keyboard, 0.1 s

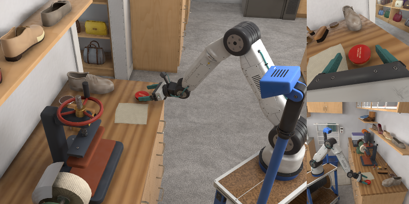R -47 982 1368, -86 38 35, 38 0 93, 102. Camera 1024, 0 61 80, 100 0 0

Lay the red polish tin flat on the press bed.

> a4 f6 w2
